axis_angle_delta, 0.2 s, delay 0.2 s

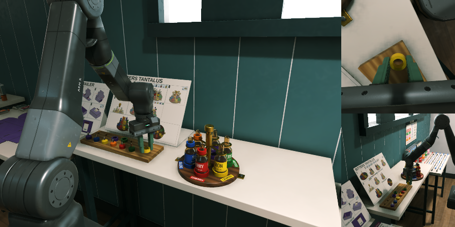R 505 53 50, 0 1 -100, -90 44 0, 29. Base. Camera -147 -441 494, 81 47 -35, 49 -87 -2

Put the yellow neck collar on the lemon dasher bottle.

position: -0.1 -6.9 6.4; rotation: -0.43 0.73 -0.53 0.1; gripper: 1.9
base: 0.0 0.0 0.0
